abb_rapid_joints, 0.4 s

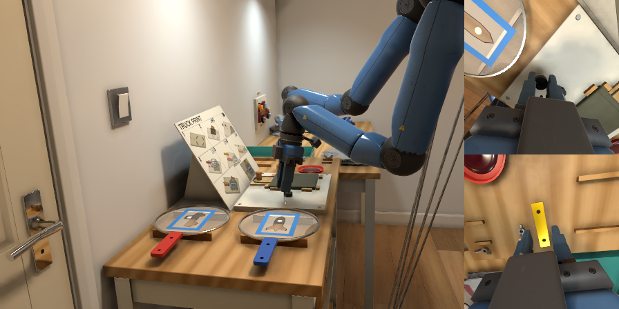R joints 38 31 68 7 -104 -131, 503 -510 54, -1 15 -99, 100 8 1, 36. L joints -31 7 107 -11 -108 58, 449 36 73, 17 10 -98, 51 -86 0, 23. Torso joints 740. Base. Camera 257 1170 443, 28 -93 -23, -96 -27 -6
T_ROB_R: MoveAbsJ [37.7,30.6,68.5,6.7,-104.5,-130.7], vmax, fine, tool0;
T_ROB_R: g_MoveTo 36.3;
T_ROB_L: MoveAbsJ [-31.4,7.0,106.5,-10.6,-107.6,58.4], vmax, fine, tool0;
T_ROB_L: g_MoveTo 22.8;
Set_torso [740.5];
Set_base [0.0,0.0,0.0];

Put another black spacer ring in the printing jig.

T_ROB_L: MoveAbsJ [-31.4,5.7,102.0,-10.3,-101.9,59.4], vmax, fine, tool0;
T_ROB_L: g_MoveTo 0.1;
Set_base [0.0,0.1,0.0];
